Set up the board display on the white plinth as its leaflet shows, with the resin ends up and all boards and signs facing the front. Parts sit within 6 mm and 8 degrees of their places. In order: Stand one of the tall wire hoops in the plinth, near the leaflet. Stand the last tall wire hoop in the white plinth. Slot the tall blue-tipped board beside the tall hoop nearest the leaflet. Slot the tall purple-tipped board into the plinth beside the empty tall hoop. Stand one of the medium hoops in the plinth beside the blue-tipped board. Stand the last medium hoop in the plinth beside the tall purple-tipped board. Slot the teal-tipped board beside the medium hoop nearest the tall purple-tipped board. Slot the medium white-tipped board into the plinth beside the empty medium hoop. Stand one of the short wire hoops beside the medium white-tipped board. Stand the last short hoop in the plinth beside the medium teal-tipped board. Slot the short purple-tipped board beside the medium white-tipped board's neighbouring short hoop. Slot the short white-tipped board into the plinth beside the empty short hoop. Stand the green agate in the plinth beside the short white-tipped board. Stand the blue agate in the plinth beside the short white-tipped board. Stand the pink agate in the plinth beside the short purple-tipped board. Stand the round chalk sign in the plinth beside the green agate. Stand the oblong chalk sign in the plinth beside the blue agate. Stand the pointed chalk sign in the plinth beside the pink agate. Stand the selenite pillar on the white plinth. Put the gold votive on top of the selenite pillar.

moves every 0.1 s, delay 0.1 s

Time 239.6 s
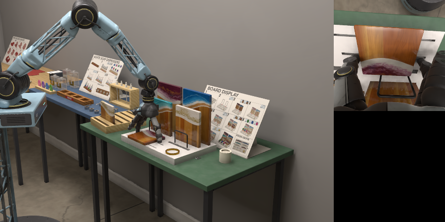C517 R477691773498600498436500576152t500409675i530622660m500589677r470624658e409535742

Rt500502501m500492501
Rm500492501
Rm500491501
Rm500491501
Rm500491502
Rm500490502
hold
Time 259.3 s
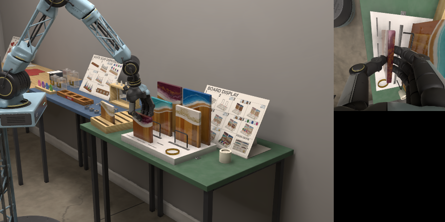C517 R470664767517597518575475562010t500482675i530514678m500515678r470515678e382512738

Ri500487495r500489496
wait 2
R500491500
R501482500
R503475498
R506473496
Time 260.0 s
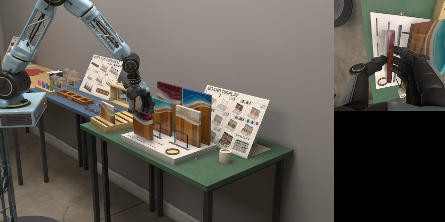C517 R471659767517597518575475562010t500481675i530514678m500515678r470515678e380511738

R512476492
R518480488
R528486483
R536490478
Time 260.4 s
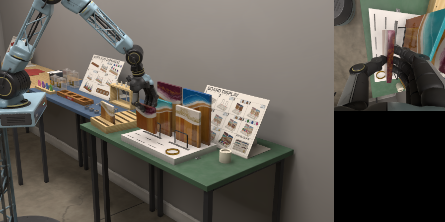C517 R477650763517597518575475562010t500481675i530514678m500515678r470515678e377509737

R542496475
R544501473
R545506473
R544508474
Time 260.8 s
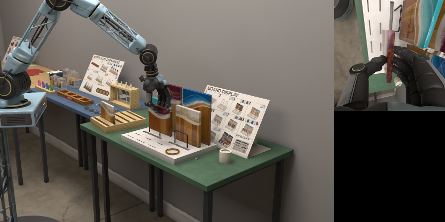C517 R494649752516597518575476562010t500481675i530514678m500515678r470515678e386516733

R539511478
R534513482
R526515488
R519515493
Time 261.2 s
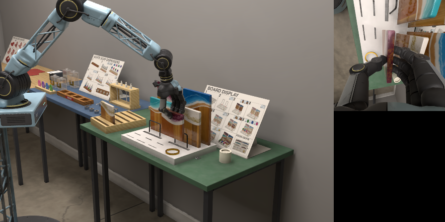C517 R510654744516597518575476562010t500481675i530514678m500515678r470515678e398527728

R510512498
R504508500
R501505500
R500503500
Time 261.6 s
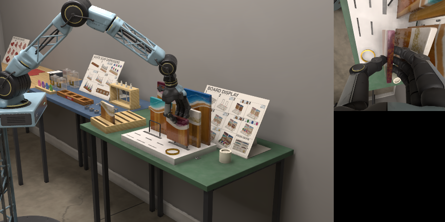C517 R514659742517597518575475562010t500481676i530514678m500515678r470515678e404532727

hold
hold
hold
hold
hold
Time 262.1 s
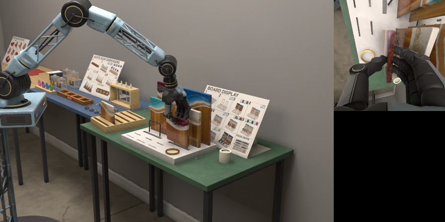C517 R514660742517597518575475562010t500481676i530514678m500515678r470515678e404532727

R501501500500501500500
R502504500
R502505501
R501505501
R500504500500501500500
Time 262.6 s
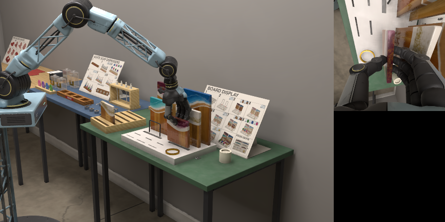C517 R515661743517597518575475561010t500481676i530514678m500515678r470515678e405533727

R500505500
R500505500
R500505500
R500505500
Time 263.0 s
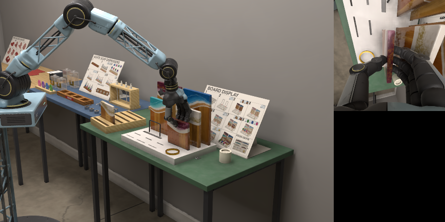C517 R515664743517597518576475560010t500481676i530514678m500515678r470515678e406534727

R500505501499500501500
R500505501
R500505501
R500505500
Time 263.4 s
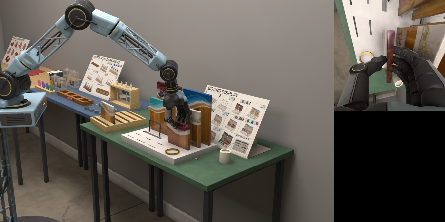C517 R515666743516597517576477561010t500481676i530514678m500514678r470515678e407536727

R501505500
R501505501499500500500
R500505500
R500505500
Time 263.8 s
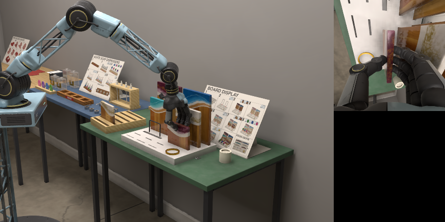C517 R515669743516597517576477561010t500481676i530514678m500514678r470515678e409537728

R500505500
R500499500
hold
Ri500489496
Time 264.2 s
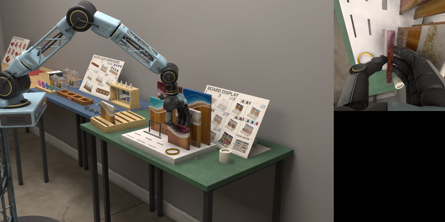C517 R515669743516597516576477561010t500481675i530514678m500514678r470515678e409537728

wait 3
Rt500512496i500493498m500494498r500493498
Rt500502500i500499500m500499500r500499500
Rt500499500i500501500m500501500r500501500
hold
Rt500500499i500501499m500501499r500501499
Rt500499499
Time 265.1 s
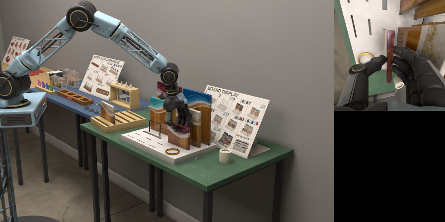C517 R515669743516597516576477561014t500479676i530516678m500516678r470517678e409537728

Rt500496500i500504500m500504500r500504500
R500499500t500494500i500507500m500506500r500506500
Rt500496500i500506500
Rt500499500
hold
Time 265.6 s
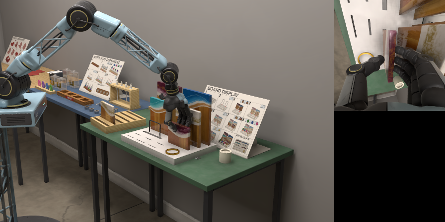C517 R515669743516597516576477561024t500475676i530522678m500522678r470522678e409537728

R499497500
R499489500
R499480500
R497477502
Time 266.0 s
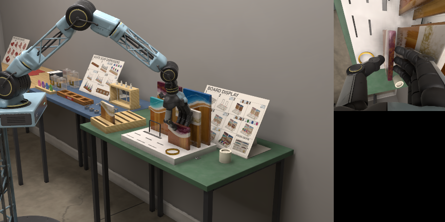C517 R515666743516597516576477561024t500475676i530523678m500522678r470523678e408536728

R492480505
R485484511
R476488517
R468492524
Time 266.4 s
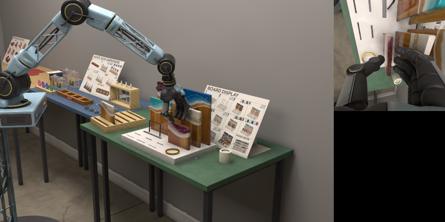C517 R511658746516597516576477561024t500475676i530523678m500522678r470523678e403530730

R462496530501501501500
R459497535
R458498538500501500500
R458498540500501500500
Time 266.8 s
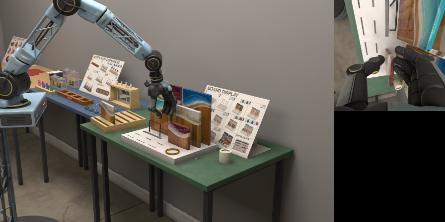C517 R495657759517597517577477560024t500475676i530523678m500522678r470523678e394521735

R459498542500501500500
R460499541
R460500541500501501500
R460500541501502501500
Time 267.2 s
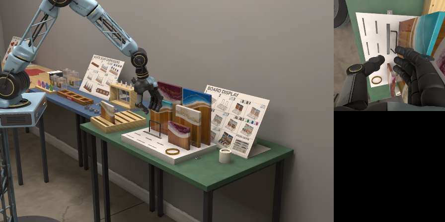C517 R478656777518597516577476559024t500475676i530523678m500522678r470523678e383513744

R460500541
R459500540500501500500
R459500540500501500500
R460500541
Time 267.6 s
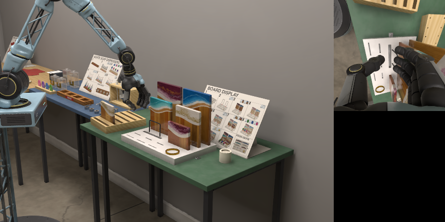C517 R461656794518597516579476557024t500475676i530523678m500522678r470523678e374507753

R460500541501501500500
R460500541
R460501541500501500500
R461501541500501500500
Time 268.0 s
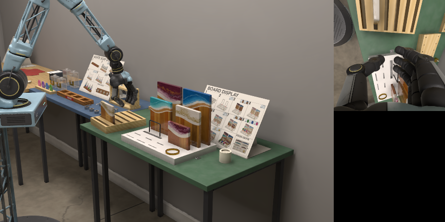C517 R444657812519597517580475555024t500475676i530523678m500522678r470523678e366503761

R460502541
R460501540500501500500
R462501538
R467502534
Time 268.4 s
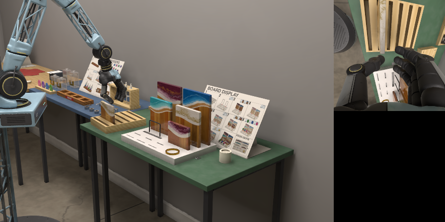C517 R427657829519597517580475554024t500475676i530523678m500522678r470523678e357501771

R473504527
R480506519
R487506514
R493506508
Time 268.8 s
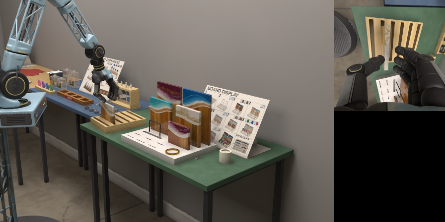C517 R417659839519597516580475554024t500475676i530523678m500522678r470523678e353501778

R498505503
R499503500
hold
hold
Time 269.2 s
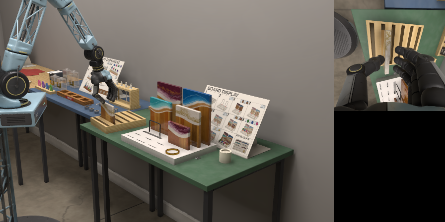C517 R416661841519597517581475554024t500475676i530523678m500522678r470523678e353502780

R500508500501501500500
R500516501501502500500
R500520501
R500518500
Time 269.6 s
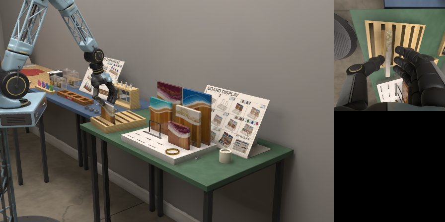C517 R416665841519597517581475552024t500475676i530523678m500522678r470523678e355503782

R500512499
R500508499
hold
hold
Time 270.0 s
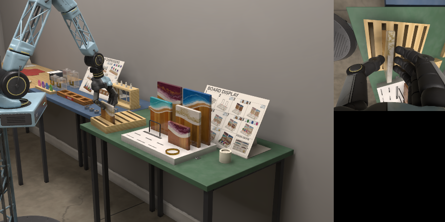C517 R416670841519597517581474552024t500475676i530523678m500522678r470523678e359506786

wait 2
R499500500t500501500i500499500m500499500r500498500
R499501500t500505500i500495500m500496500r500495500
hold
Rt500505500i500495500m500496500r500495500
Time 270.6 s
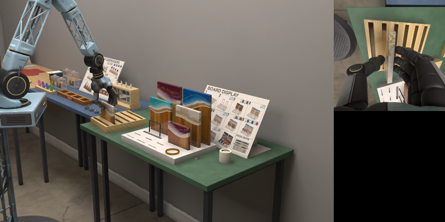C517 R416670841519597517581474552022t500476676i530521678m500521678r470521678e359506786

Rt500505500i500495500m500496500r500495500
Rt500505500i500495500m500496500r500495500
Rt500499500i500499500m500496501r500500499
Rt500504498i500498499m500499500r500497499
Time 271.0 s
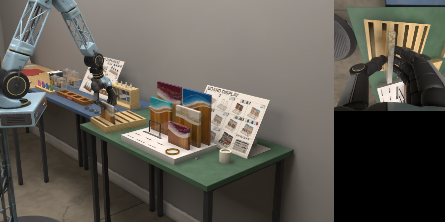C517 R416670841519597517581474552013t500480676i530516679m500516678r470517679e359506786

Rt500512495i500494498m500496498r500493498
Rt500520491i500490496m500492496r500490496
Rt500521491i500489496m500491496r500489496
Rm500491496r500489496
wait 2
R500491500
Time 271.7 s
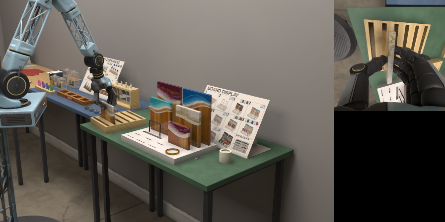C517 R416670841519597517581475552010t500482675i530515678m500515677r470515678e359506786

R500481500
R500474500
R500473499
R502474498
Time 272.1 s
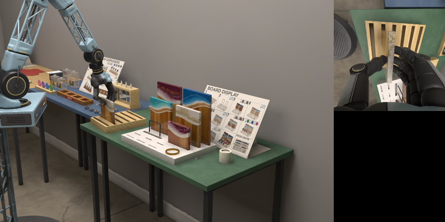C517 R416663841519597517581474552010t500482675i530515678m500515677r470515678e355503782

R505477495
R511482490
R517486485
R524490477500499501500
